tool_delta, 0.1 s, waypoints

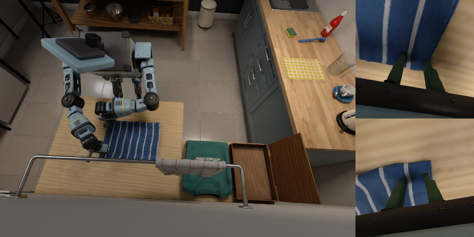R -454 1113 248, 2 100 -7, -100 2 5, 36. L -435 1113 473, 1 100 0, -100 1 5, 36. Base. Camera 1131, 3 91 42, 100 -4 0

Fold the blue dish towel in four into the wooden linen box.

R500500506502499500500 L500500505 B500500500
